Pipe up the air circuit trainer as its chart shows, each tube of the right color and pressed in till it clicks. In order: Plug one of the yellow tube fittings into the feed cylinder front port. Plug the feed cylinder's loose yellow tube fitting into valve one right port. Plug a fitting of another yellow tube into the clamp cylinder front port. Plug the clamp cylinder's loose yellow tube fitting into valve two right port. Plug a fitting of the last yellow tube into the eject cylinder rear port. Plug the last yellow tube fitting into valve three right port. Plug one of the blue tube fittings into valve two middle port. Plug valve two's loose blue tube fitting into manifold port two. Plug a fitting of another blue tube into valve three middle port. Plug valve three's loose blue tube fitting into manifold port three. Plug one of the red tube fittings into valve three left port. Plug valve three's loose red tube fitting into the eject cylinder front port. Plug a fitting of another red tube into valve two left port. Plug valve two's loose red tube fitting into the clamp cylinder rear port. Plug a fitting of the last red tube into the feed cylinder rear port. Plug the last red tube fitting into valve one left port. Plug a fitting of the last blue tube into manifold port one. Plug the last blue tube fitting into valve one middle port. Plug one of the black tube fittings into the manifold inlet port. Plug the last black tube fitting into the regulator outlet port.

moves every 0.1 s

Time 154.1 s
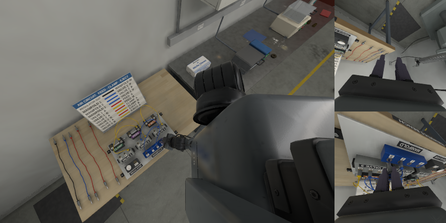C567 R485717285447582520467501406012e571633322 L454688168432573505476484404031e570621131 E413567

R500519500
R500522500
R502525499500500499500
R502524500
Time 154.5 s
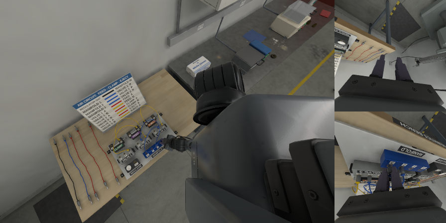C567 R485724285444580521467501406013e570635319 L454688168432573505476484404031e570621131 E413567

R501519500
R501515500
hold
hold
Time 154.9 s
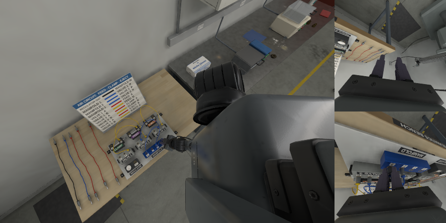C567 R485724285444580521466501406013e570635319 L454688168432573505476484404031e570621131 E413567

R501506500500500498500
R501500500500500499500e498500504
R500498500500500500500
hold
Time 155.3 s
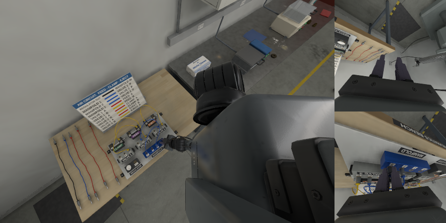C567 R485724285444580521466501406013e570635320 L454688168432573505476484404031e570621131 E413567

hold
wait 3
R500498500500500501518
hold
hold
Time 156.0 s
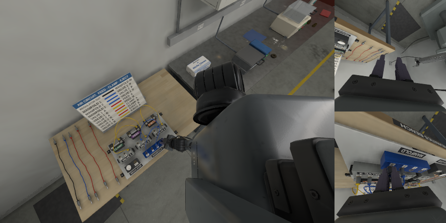C567 R485724285444580521466501406013e569635320 L454688168432573505476484404031e570621131 E413567

hold
hold
R501500500500500500500
R504496499
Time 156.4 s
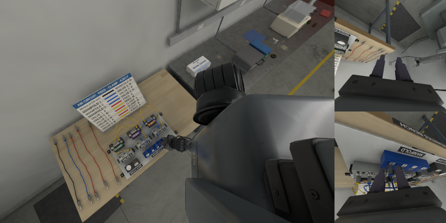C567 R485724285444580521466501406031e570635320 L454688168432573505476484404031e570621131 E413567

R515481495
R527467490
R533461489
R527462492501499499500
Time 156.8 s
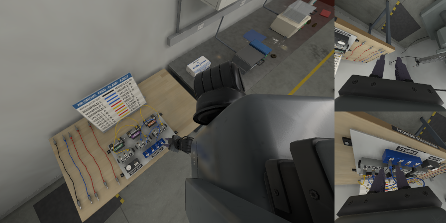C567 R495711281444580520466500406031e578629320 L454688168432573505476484404031e570621131 E413567

R507471504502494494500
R486481516504489488500
R471484526505486484500e477506522
R465483529504485483500e469509524
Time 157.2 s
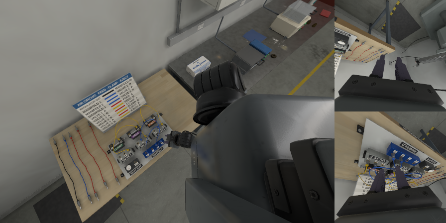C567 R492701287455587517481509402031e576628327 L454688168432573505476484404031e570621131 E413567

R462485531503487485500
R461489530502491488500e478506514
R463492526501494496500e505503489
R466494522500496502500e524504465
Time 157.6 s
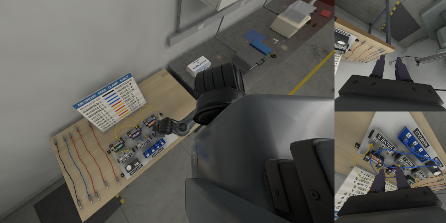C567 R474695299466593514498514401031e569630331 L453688168432573505476484404031e571621131 E413567

R472494519500495508500e529502455
R475490515499492519500e532490469
R483486509499489525500e531479494
R491485502499489523500
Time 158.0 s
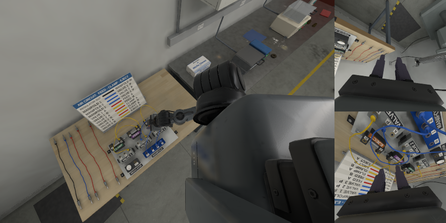C567 R464692306449585510504514401031e581627319 L454688168432573505476484404031e570621131 E413567

R495487498499491518500
R499493497499495509500
R500498499
R499500500500500501500
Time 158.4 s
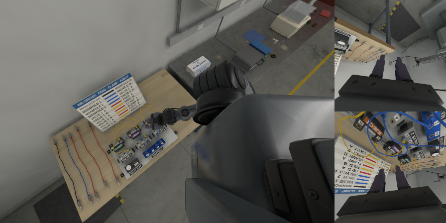C567 R463688306432573503512515402031e585622323 L454688168432573505476484404031e570621131 E413567

R500500500
hold
B500500499
B503499493
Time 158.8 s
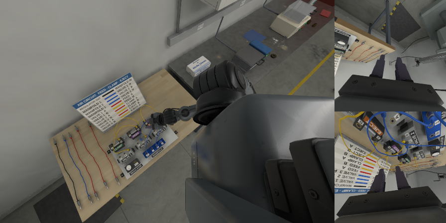C567 R463688306432573503512516402031e585622323 L454688168432573505476484404031e570621131 E413567

B508499485
B512498476
B516497467
B520495459
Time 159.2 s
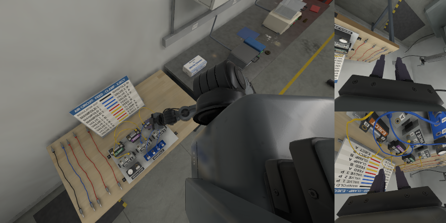C567 R463688306432573503512516402031e585622323 L454688168432573505476484404031e570621131 E413567

B524495451
B528494444
B531493438
B533492433
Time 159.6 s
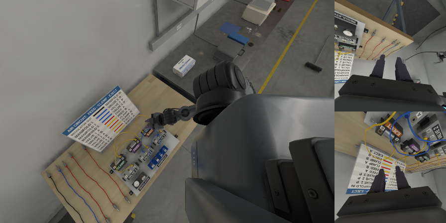C567 R463688306432573503512516402031e585622323 L454688168432573505476484404031e570621131 E413567

B534491429
B533486425
B534482422
B535482420
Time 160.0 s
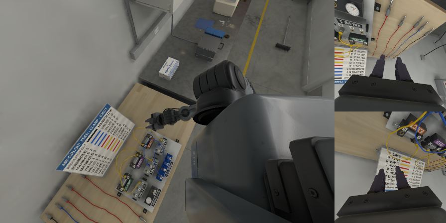C567 R463688306432573503512516402031e585622323 L454688168432573505476484404031e570621131 E413567

B537484419
B538487419
B539490421
B538491423
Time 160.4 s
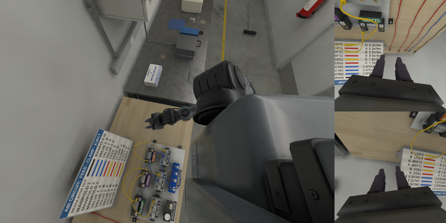C567 R463688306432573503512516402031e585622322 L454688168432573505476484404031e565621130 E413567

B536492426
B533492431
B531493436
B529493442
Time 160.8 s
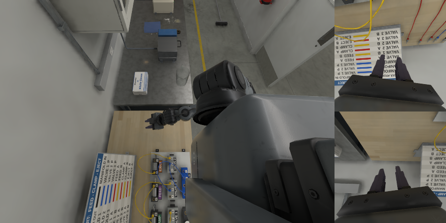C567 R463688306432573503512516402031e585622323 L454688168432573505476484404031e570621131 E413567

B526494448
B522495456
B518497464
B514497472
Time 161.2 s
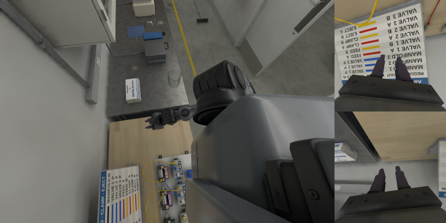C567 R462688306432573503512516402031e585622323 L454688168432573505476484404031e570621131 E413567

B509498480
B505499489
hold
hold
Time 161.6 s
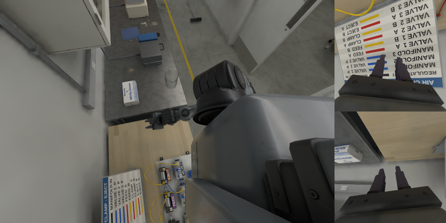C567 R462688306432573503512516402031e585622323 L454688168432573505476484404031e570621131 E413567

hold
hold
hold
E504500
E516500
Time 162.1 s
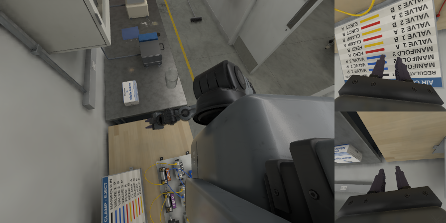C567 R463688306432573504512516402031e585622322 L453688168432573505475484404031e570621131 E413567

E535500
E558501
E583501
E606501
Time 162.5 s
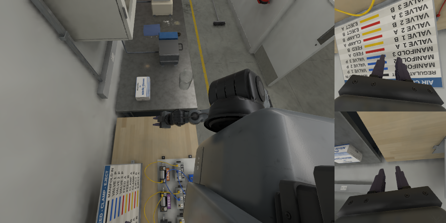C567 R479688311434573518490516402031e602622301 L440688179435573520456484412031e546621117 E425567

E626501
E644501
E659502
E670502
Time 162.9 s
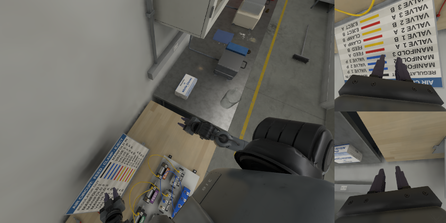C567 R518688310451573548444516419031e621622241 L420688212452573549418484445031e483621107 E455568

E677502
E680502
E680502
E676502
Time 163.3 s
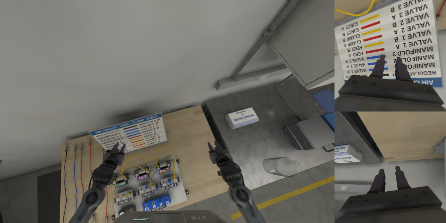C568 R567687266505573568402516491031e581622143 L430688278507573568405484527031e389621163 E504568

E667501
E654501
E638501
E619501
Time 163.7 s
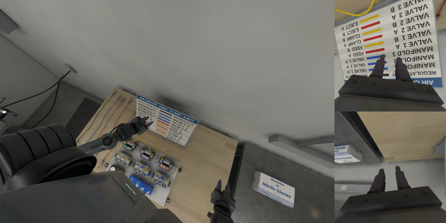C568 R570687212548573549419516556031e501622110 L473688311549573548445484582031e367621248 E545568

E598501
E574501
E549501
hold
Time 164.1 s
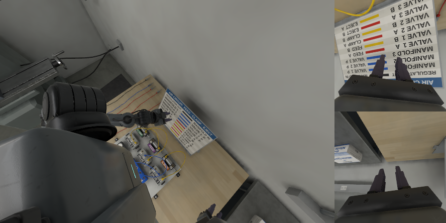C568 R557687187562573528445516582031e456622116 L502688314563573527478484596031e381621293 E566569

hold
hold
hold
hold
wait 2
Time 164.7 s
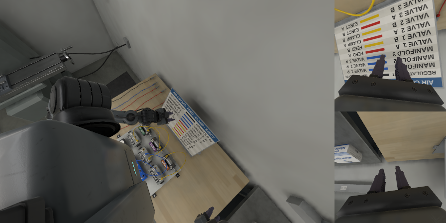C568 R555687185563573526448516584031e451622118 L505688313564573524482484597031e383621298 E568569

L497503497493506500500
L492505494485513501500
L484507495479517503500
L478508493474519506500
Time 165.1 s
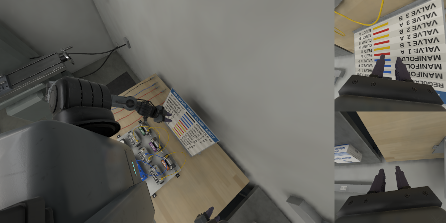C568 R555687185563573526448516584031e451622118 L500690311564577494501507600031e383612315 E568569

L469507494472518510500
L461505498471515514500
L453504501472511519500
L447502506475506523500
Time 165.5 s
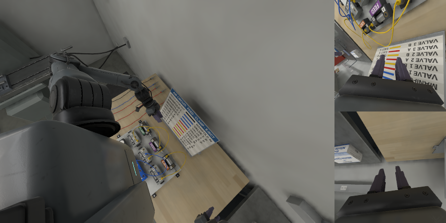C568 R555687185563573526448516584031e451622118 L482692311540577451512548587031e390599337 E568569

L441502508478501527500
L438504509482498530500
L437508509486495531500
L437511508490494533500
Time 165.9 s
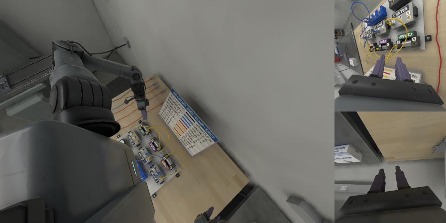C568 R555687185563573526448516584031e451622118 L455695314510574433481567572031e397592346 E568569

L437516504495493534500
L439520503499493533500
L441525499503494533500e513511504
L444530496507496533500e518516504
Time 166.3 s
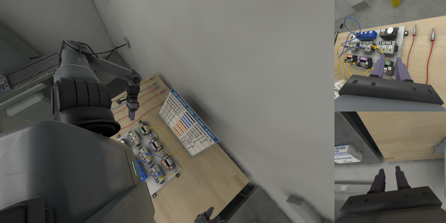C568 R555687185563573526448516584031e451622118 L429704315480572433444548568031e402594349 E568569

L448535494511498532500e517524499
L451537491514499530500e513533490
L460534490514501525500e511534486
L470529491512502520500e513529488
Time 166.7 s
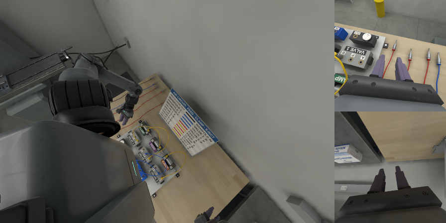C568 R555687184563573526448516584031e451622118 L410719312451569446432508573031e408606346 E568569

L482523494508502511500
L491517496
L495510497
L498506498
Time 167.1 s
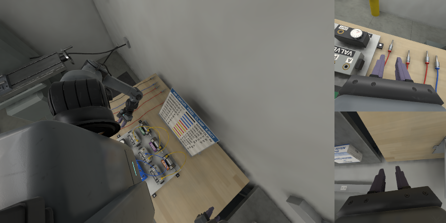C568 R555687185563573526448516584031e451622118 L406725310446568450432500574031e411613342 E568569

hold
hold
hold
L488507486495503506500e512517492
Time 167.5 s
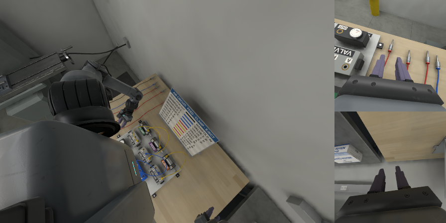C568 R555687185563573526448516584031e451622118 L405726309445567450433500574031e411614342 E568569

L477515473491506511500e525531485
L480519474493505508500e523527486
L485518487e512517488
L490514496
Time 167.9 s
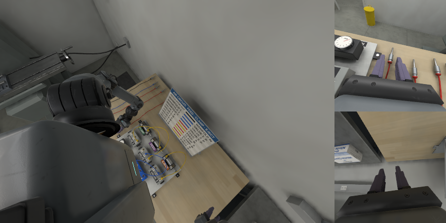C568 R555687185563573526448516584031e451622118 L396734301436557448437500578031e419624336 E568569

L495509497500500500469
hold
hold
L500500501
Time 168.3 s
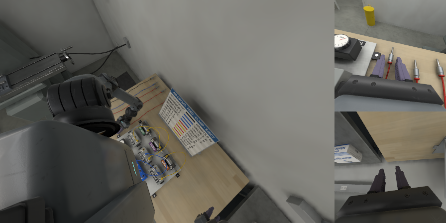C568 R555687185563573526448516584031e451622118 L396736300436557448437500578023e419626334 E568569

hold
hold
hold
hold
L500488499
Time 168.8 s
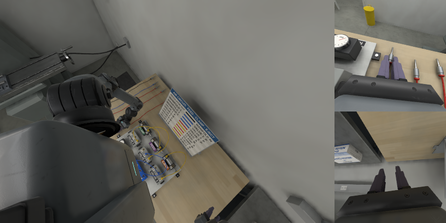C568 R555687185563573526448516584031e451622118 L396735300437558448437500578013e419626334 E568569

L500476498499501499500
L498471491494504495500
L499470479488508490500
L501463470483512485500
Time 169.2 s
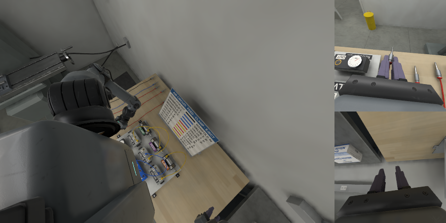C568 R555687185563573526448516584031e451622118 L396722294438558447445516582013e412616341 E568569

L504456467480514482500
L510453467478513481500
L516453467477512481500
L522454469478511480500
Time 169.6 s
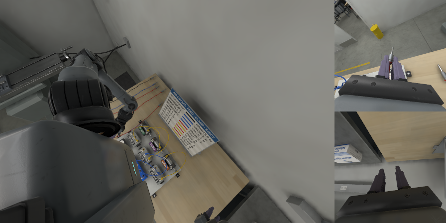C568 R555687185563573526448516584031e451622118 L401702279443557441473555579013e408603348 E568569

L528455471479510480500
L532458472481508480500
L537462473482506479500
L542467473484505478500
